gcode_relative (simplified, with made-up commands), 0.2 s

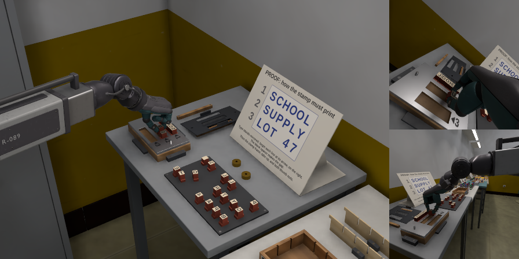R 667 261 61, 8 3 -100, 99 13 9, 0, tips 15 36 121, 16 62 122, 7 33 70, -8 28 64, -17 31 57. Base. Camera 237 -1026 963, 32 76 -56, 91 -41 -4

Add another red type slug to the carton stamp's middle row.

G91 G1 X-2.5 Y-0.6 Z-4.1 A1.0 B-4.7 C-0.2 S0.0
